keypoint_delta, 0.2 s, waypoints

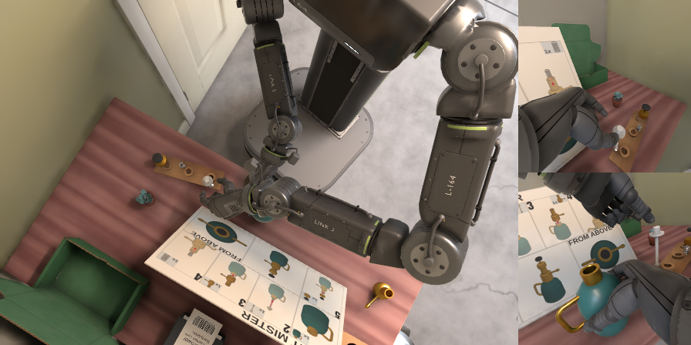R 14 1061 87, 24 54 -81, -96 0 -29, 68, tips 12 -3 105, 18 77 106, 3 79 106, -11 77 102, -24 76 92. L -106 972 123, -41 76 50, 78 0 63, 20, tips 13 -17 104, 13 -62 106, 5 -37 62, -8 -33 56, -18 -33 50. Base. Camera 1106, 0 99 16, 100 0 0

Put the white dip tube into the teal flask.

R500501501485501496514501504t502543497i499473497m501484499r501491500l500500500 L500500500504501503497501497t500500500i500500500m500500500r500500500l500500500 B500500500
